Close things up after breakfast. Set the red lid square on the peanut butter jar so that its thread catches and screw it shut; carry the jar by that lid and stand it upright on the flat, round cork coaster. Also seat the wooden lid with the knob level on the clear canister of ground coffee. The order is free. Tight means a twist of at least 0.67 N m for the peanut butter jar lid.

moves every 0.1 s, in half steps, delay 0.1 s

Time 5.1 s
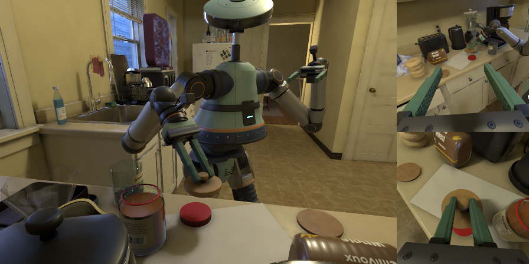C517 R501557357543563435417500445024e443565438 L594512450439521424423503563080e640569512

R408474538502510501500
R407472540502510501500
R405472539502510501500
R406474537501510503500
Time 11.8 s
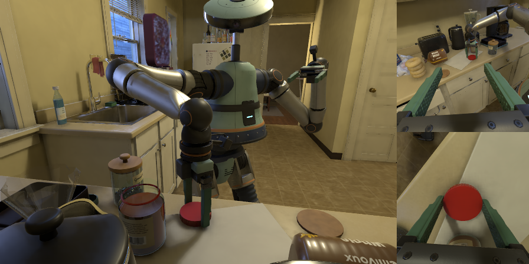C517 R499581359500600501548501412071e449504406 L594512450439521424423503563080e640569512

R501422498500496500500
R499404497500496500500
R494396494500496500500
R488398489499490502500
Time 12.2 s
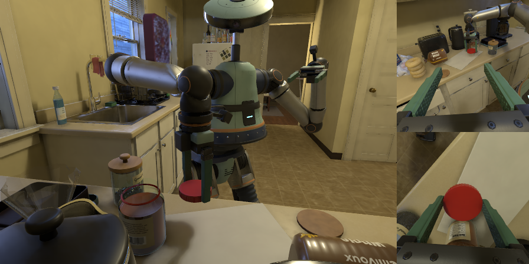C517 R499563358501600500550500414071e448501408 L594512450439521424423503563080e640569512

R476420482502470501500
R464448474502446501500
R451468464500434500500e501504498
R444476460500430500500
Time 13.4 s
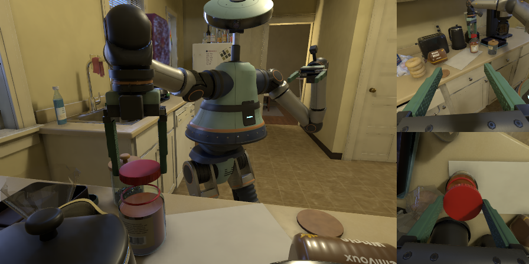C517 R474545340500600501599500513071e451497407 L594512450439521424423503563080e641569512

hold
hold
R500516504
R497532510
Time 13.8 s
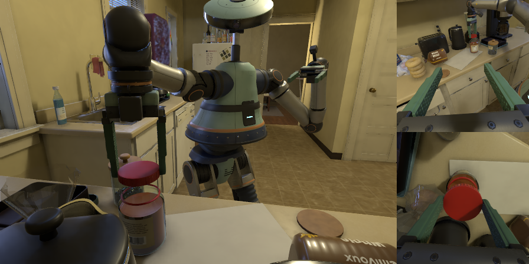C517 R474545340500600500599500513071e451497407 L594512450439521424423503563080e641569512

R496532507
R498524504
R499522502
R499520502500502500500
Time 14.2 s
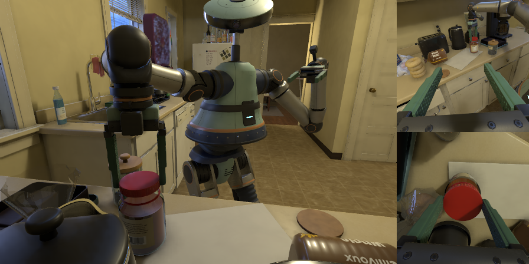C517 R473552342500600500599500513071e448500408 L594512450439521424423503563080e641569512

R500512500500516500500
R502508501501536498500e499508497
R500508500501566498500e498508499
R501508503501592498500e497504501
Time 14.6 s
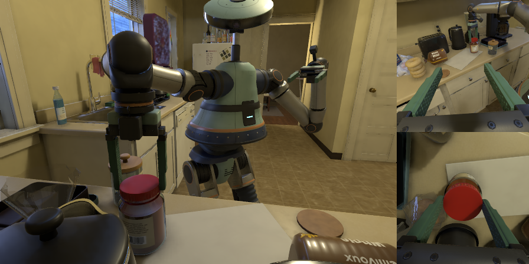C517 R473553342499600500600501493071e448501408 L594512451439521424423503563080e641569512

R501508503500602500500e497504501
R501508503500604500500e497504501
R501508503500602500500e499498502
R502508501500604500500e499498502
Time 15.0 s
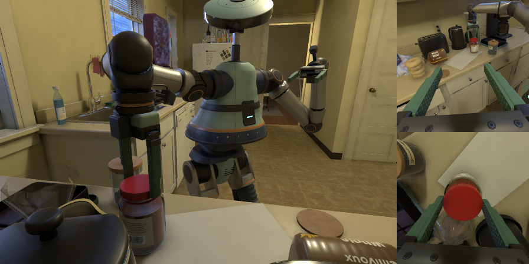C517 R473553342500600500569500427071e448501408 L594512450439521424423503563080e640569512

R503508499500604500500
R503508499498606499500
R504508497497604501500
R504508497499604502500
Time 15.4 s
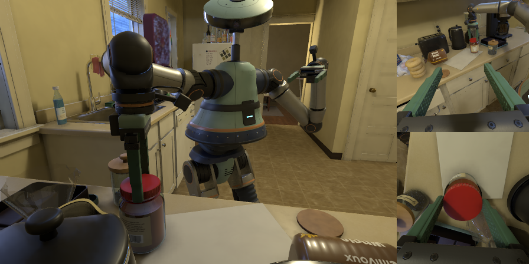C517 R474553342500600500498500400071e448500408 L593512451439521424423503563080e640569512

R504508497500604500500
R502510496498604499500e498506499
R500510496497604501500
R498510495499604502500
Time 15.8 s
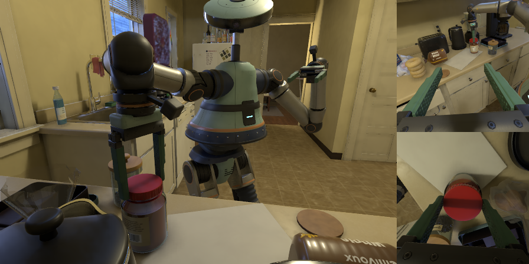C517 R474553342501600500429501430071e449499408 L594512451439521424423503563080e640569512

R498510495499604502500
R498510495499604502500
R498510495499604502500
R498510495501604503500e504502497
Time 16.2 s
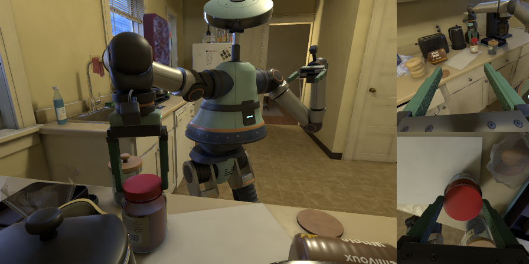C517 R474553342501600500400501499071e449498408 L594512451439521424423503563080e640569512

R497510494501606503500
R496510495499604502500
R495510497498604504500
R493510496500604504500
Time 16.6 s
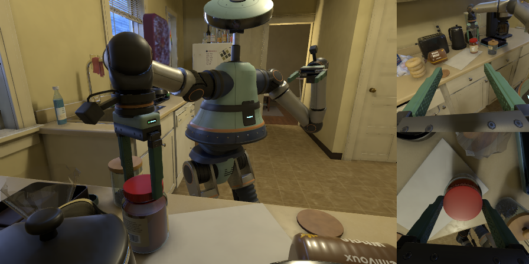C517 R474553341501600500428501570071e450497408 L594512451439521424423503563080e641569511

R492510498503604504500e503500499
R491510500501598503500
R493510501501562503500
R494510499
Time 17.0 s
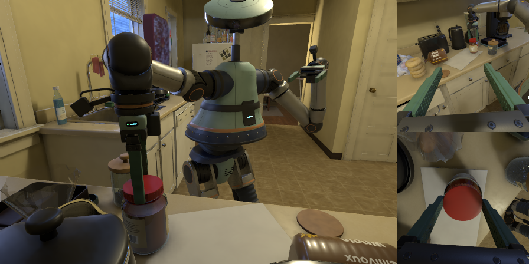C517 R474554341501600499491501600071e449497408 L594512451439521424423503563080e641569512

hold
R493510501504502502500
R493510501504502502510
hold
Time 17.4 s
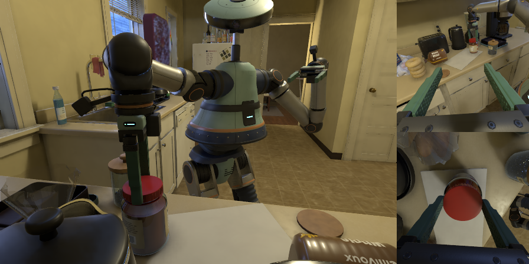C517 R474554341501600499495501600072e449497408 L594512451439521424423503563080e641569512

R498504499
hold
R502494501
R499478502498494499500
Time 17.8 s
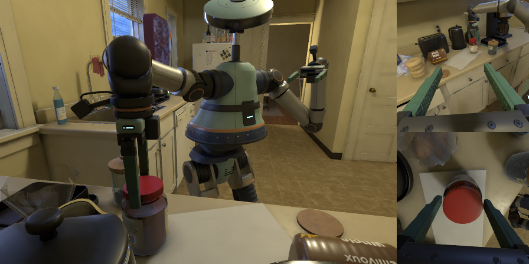C517 R473555341500600500495500600080e450497408 L594512450439521424423503563080e641569511

R499462502494484499500
R502470501483460498500
R502486501471434498500
R500494500463420500500
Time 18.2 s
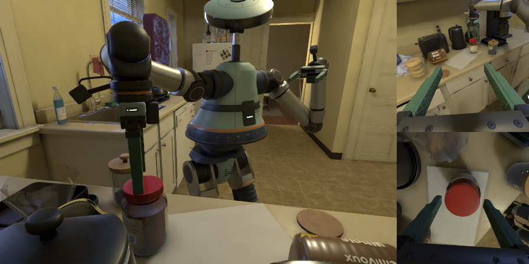C517 R473549341502600491474509596080e446497411 L594512450439521424423503563080e641569512

R502494501458414506500
R503494499457414513500
R503494499455414519500e480624528
R502494501453416527500
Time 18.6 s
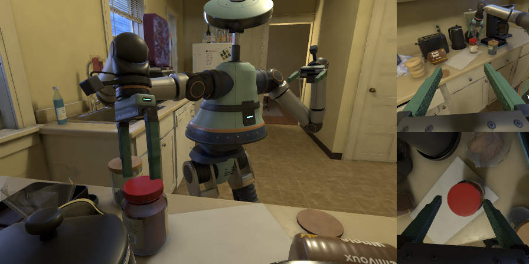C517 R474547341511593464422530554080e435518419 L594512450439521424423503563080e641569512

R498494504452422533500
R499494502453428536500
R500496500456438535500
R502496501463452530500
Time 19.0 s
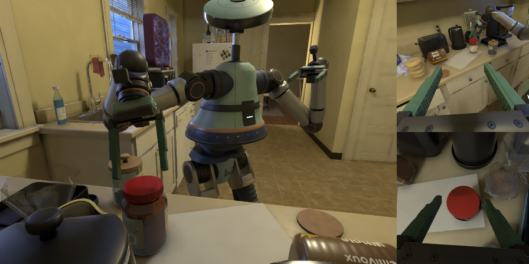C517 R473546342517578440402516493080e434540426 L593512450439521424423503563080e641569512

R501498503476468523500
R500498500489484512500
hold
hold
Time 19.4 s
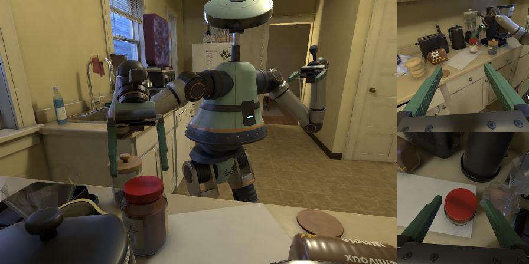C517 R473546342520571432404500472080e435548431 L594512450439521424423503563080e641569512

R502500501500500500500
hold
R501504498
R505518491
R508532486
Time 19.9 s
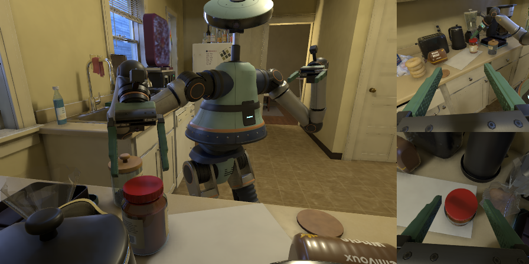C517 R473546342520571432404500472080e435549431 L594512450439521424423503563080e641569512

R505536487
R501532494
R500520500
hold
